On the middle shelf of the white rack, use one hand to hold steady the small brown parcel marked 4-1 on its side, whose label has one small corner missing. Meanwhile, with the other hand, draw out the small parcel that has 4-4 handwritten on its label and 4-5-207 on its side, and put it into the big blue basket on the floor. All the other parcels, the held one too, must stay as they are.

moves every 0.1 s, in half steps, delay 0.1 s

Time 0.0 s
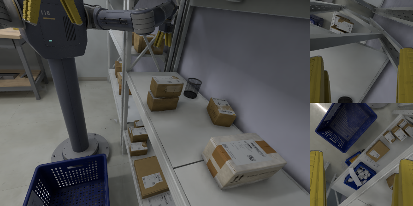C534 R422526384500600500560500580110e354483333 L527560517500600500568500573110e491518440

hold
R506506502503502500500 L504500488
R518514503508506499500 L511500470499500502500
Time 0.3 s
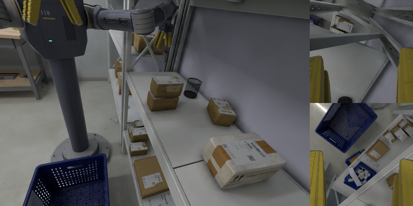C534 R422527385500600501560499580110e355483333 L527560516500600500568500573110e491518440

R534524506512512497500 L519504444498500503500
R546532506518518496500 L525510426
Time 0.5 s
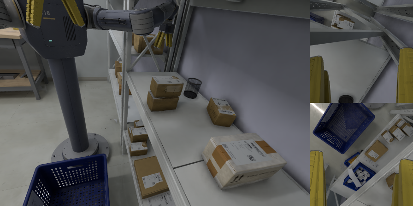C534 R424528385501600504562497578110e355485332 L528560513499600499568501573110e490519439

R557542509522522494500 L534516407498506499500
R565550507526526492500 L546520392501510493500
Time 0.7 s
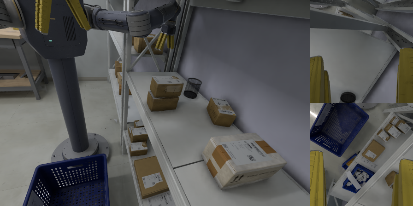C534 R431533386503599513569489572110e360493330 L532561502499600499569501572110e485523433

R569552508527528491500 L558524383500516487500
R571550507529528489500 L566526382499524484500
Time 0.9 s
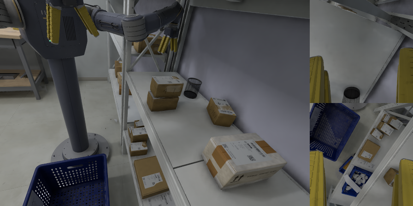C534 R439539387508597522575480563110e364501328 L538564489503600500573498568110e480529429

R568548507529530489500 L574524385501534483500
R564544506529530489500 L577520385502540481500
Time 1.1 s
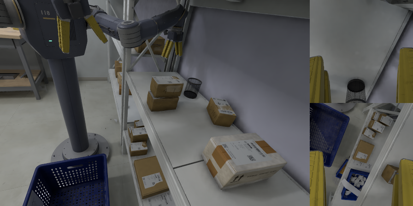C534 R446544388514594531581472552110e366510327 L545566477508600500580494559110e477535427

R561542507529530489500 L573514390503548482500
R559538505529530489500 L565506396507554485500e489528494
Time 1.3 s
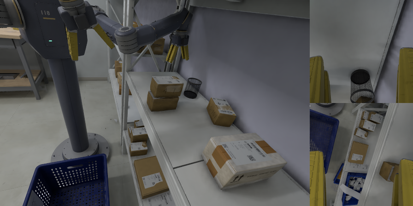C534 R452548388520590538585464539110e367518326 L553568465514599500588488545110e475541426

R555534505530532491500 L557500407510556487500e494512498
R552530505530530491500 L548492418513556490500
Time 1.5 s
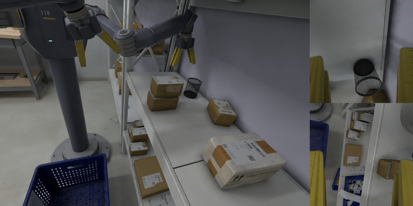C534 R458552389528585545587458525110e368526325 L559568455517599500595483526110e474542425

R549528502529530492500 L538486431515556491500
R546524503529530492500 L533482442518554493500
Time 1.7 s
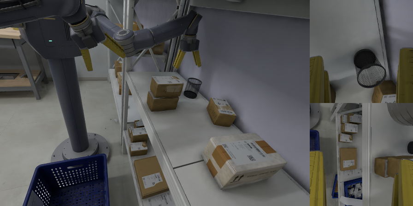C534 R462554389533581549588455515110e368531325 L562568449519598502598481511110e474542425

R543522503532530492500 L530480452521554493500
R543522503532528492500 L529478459522554492500
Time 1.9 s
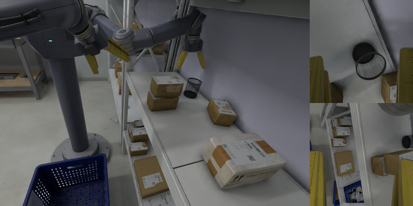C534 R468557390543572554587451496110e368542326 L566565442522597506597479485110e474540425

R542522502531528493500 L530478465523552490500
R539518502531528493500 L532480469523552490500
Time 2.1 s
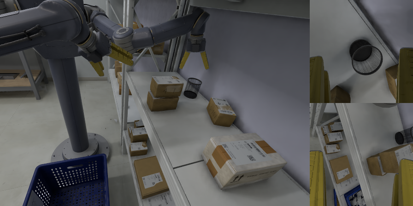C534 R472559390548567557586451486110e367546326 L568564439525596508593478469110e474540425

R537518501532528492500 L532482469521552489500
R536518500533528493500 L534484466521552489500
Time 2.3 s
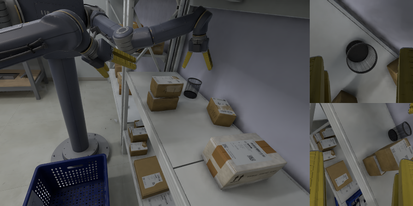C534 R477561390557557559581452468110e366557328 L573561435532594511582479446110e474539425

R536518500532528495500 L533488457520552488500
R536518500532528495500 L532492452514554488500
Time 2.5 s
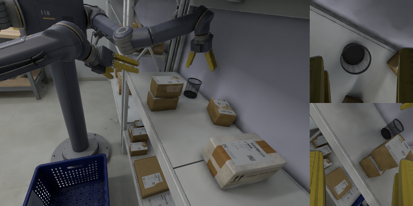C534 R480563390564549559577455454110e366564329 L576560430538592512569481430110e475539425

R536518500533526493500 L527496445511554489500
R534520499533526493500 L527498442511554489500
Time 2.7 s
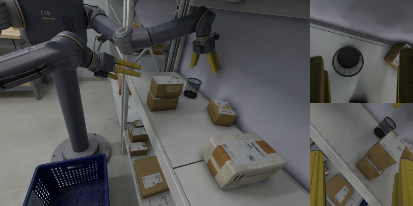C534 R484565390570540558571460442110e365572332 L579559425543590508553482417110e475539425

R535520497533526493500 L522502439512556491500
R535520497532526495500 L517504439511556493500
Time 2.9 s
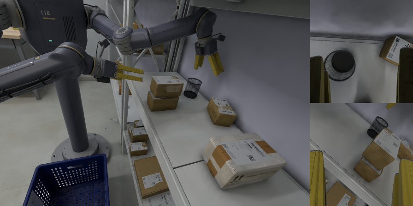C534 R488567389577532556564466431110e365579335 L582559418547588503534485407110e475539425

R535520497532526495500 L512508439509556495500
R535520497533528493500e504580551 L509516439510556497500
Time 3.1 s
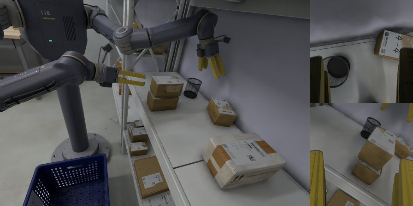C534 R492569389582524552557474422110e365586339 L583560412548587497515488402110e475539425

R536520500532528492500 L506522444510556497500
R536520500531526493500 L502528448510556500500
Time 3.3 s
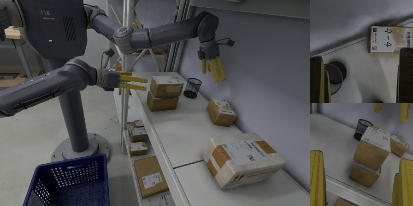C534 R495571389587516546548482414110e366594345 L584562406548587491494493400110e475539426

R531514499528524494500 L497534455509550502500
R526510500525522494500 L495536464508542503500
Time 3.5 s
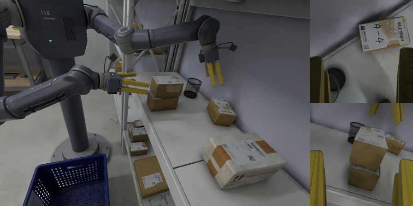C534 R499573389591510540541491409110e367601351 L584566401545588485475496403110e477539427

R520506500519520495500 L494534472508534503500
R516504502514516495500 L495526481506526502500
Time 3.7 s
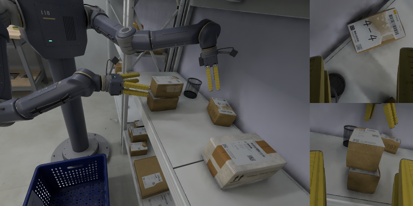C534 R501574389594506534534497406110e368607357 L583570397541589482463499407110e478539428

R510502503507510498500 L497516490503516502500
L498506496
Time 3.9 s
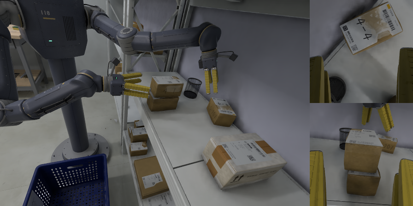C534 R502574389595504530530500405110e369610361 L583572396540590481457500410110e478540428

hold
hold
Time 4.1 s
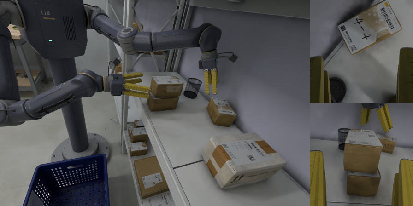C534 R502574389595504530530500405110e369610361 L583572396539590481456500410110e479539428

R512500504 L500508497
R525502507501498498500 L500516497
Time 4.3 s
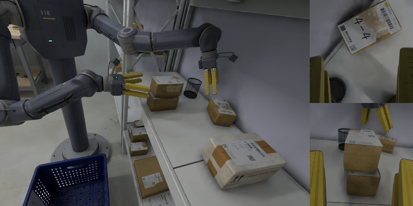C534 R503574389595504530530500405110e370610362 L583572396539590481456500410110e478540428

R540502511 L500526497
R546504513500498500500 L500530497
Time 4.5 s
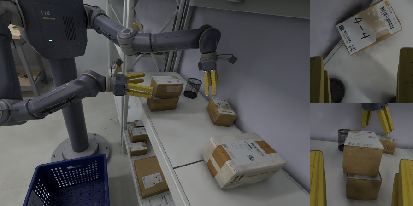C534 R507574390595503531531500405110e373609362 L583574396539590481456500410110e478541428

R549504518 L502536497
R549504515500500500467 L502538497
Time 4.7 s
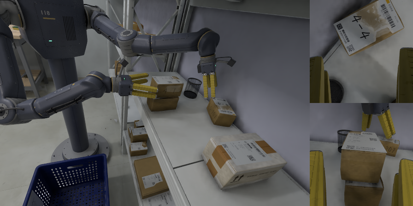C534 R512574392595503531531500405110e378608364 L583578395539590481457500410110e478543428

R543502513 L501538496
R530502511 L501538496
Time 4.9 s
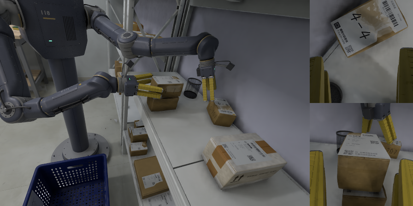C534 R517575394595503531531500405110e382607366 L583582395539590481456500410110e478545429

R516502505 L501538496502500501500
L501534496
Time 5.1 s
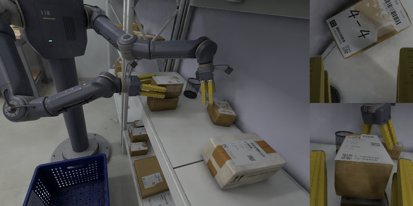C534 R519575394595503531531500405095e384607367 L583586394539590481456500410110e478547429

L499530492
L499528489
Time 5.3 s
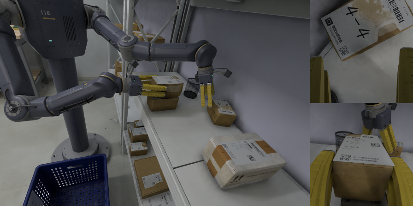C534 R519575394595503531531500405078e384607367 L583590394539590481457500410110e479549429

L499522484
L498512480500502500500
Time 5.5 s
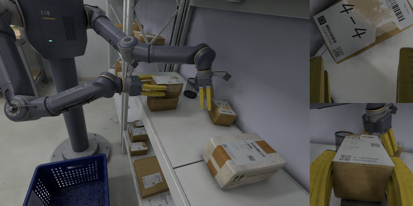C534 R519575394595503531531500405078e384607367 L583592392539590482457500410110e479550430

R498500499500500500495 L488504476502504501500
L478500476500504503500
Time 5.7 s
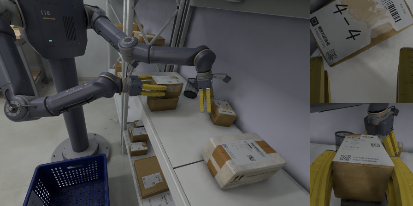C534 R519575394595503531531500405078e384607367 L582593390538591481455500411110e479549430

L470500474500506503500
L465500470502508504500
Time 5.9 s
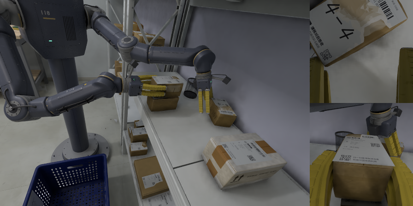C534 R519575394595503531531500405078e384607367 L579593387537591481454500411110e477549429

R500500500 L463500466502510504500
L464500465502510504500
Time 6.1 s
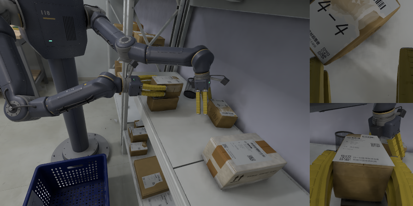C534 R519575394595503531531500405078e384607367 L575593384535592480451500413110e475549427

L466502466504510505500
L467500464504510505500
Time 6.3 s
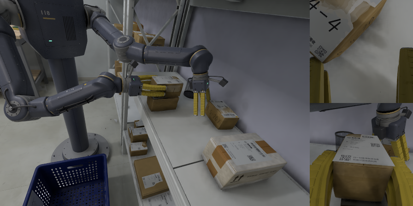C534 R519575394595503531531500405078e384607367 L571593380533592480448500415110e474548426

L471500465502510504500
L476500466502510504500
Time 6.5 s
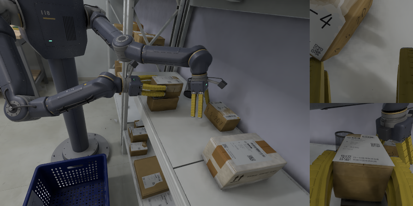C534 R519575394595503531531500405078e384607367 L568593376531593480445500417110e473548425

L481502470503508502500
L484500478502506501500
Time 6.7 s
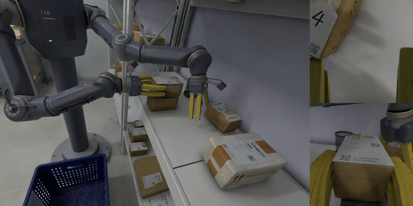C534 R519575394595503531531500405078e384607367 L566593373529594480442501418110e473547425

L495488494
L507474511499502502500
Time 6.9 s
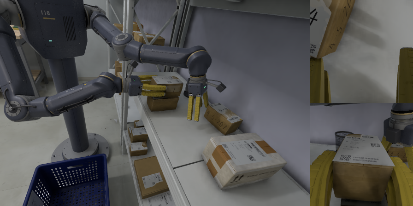C534 R519575394595503531531500405078e384607367 L565592372529594480441501419110e473546425

L520460520495506496500
L524452521490510490500
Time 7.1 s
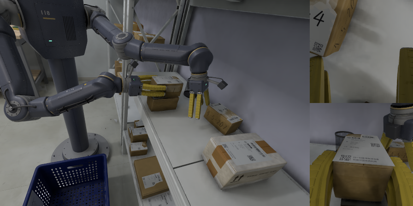C534 R519575394595503531531500405078e384607367 L567588374529593478440500420110e473544425

L530448520484516485500
L536446523482520481500
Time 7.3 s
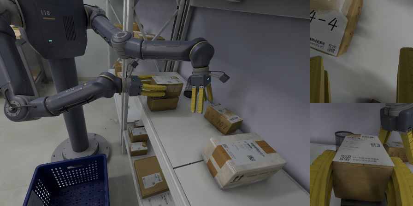C534 R519575394595503531531500405078e384607367 L570582376533590471436499423110e471544424

L540456526480522480500
L539466525480522480500
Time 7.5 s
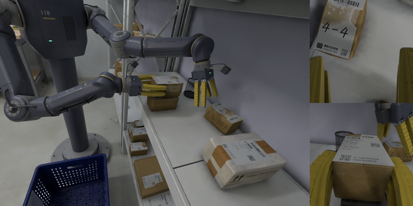C534 R519575394595503531531500405078e384607367 L574577379536585462430499429110e471544423

L536480525482518481500e502502501
L527488521487514485500
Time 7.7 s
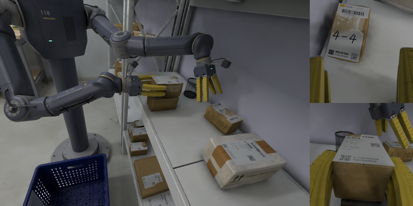C534 R519575394595503531531500405078e384607367 L578575381539580454425499434110e471544424

L514496511493508489500
L506500505
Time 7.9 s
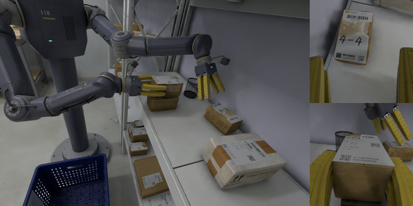C534 R519575394595503531531500405078e384607367 L579574383540577451422500437110e471544424

hold
hold
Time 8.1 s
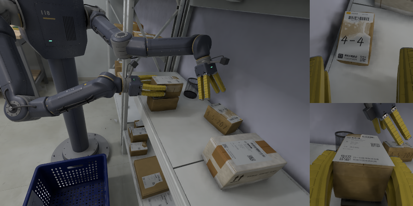C534 R519575394595503531531500405078e384607367 L580574383541576450422501437110e471545424

L509506502496508499500
L518514503491514495500
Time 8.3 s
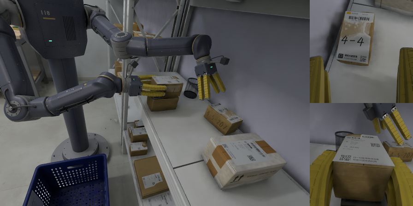C534 R519575394595503531531500405078e384607367 L580575383540576449421500439110e472545424

L524526501489518494500
L522534494489518494500
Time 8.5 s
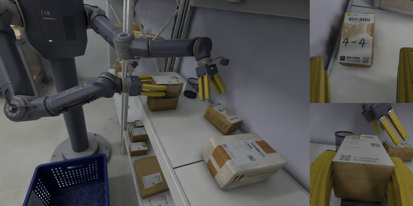C534 R519575394595503531531500405078e384607367 L583577383538573443417500444110e475546427

L522540492491514495500
L520542488492512497500
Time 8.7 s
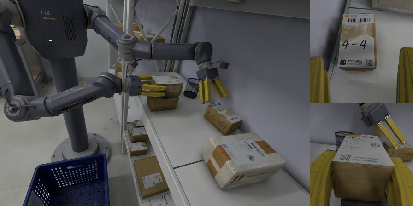C534 R519575394595503531531500405078e384607367 L585581382536570439414500448110e479548429

L515540484
L514540485497504498500
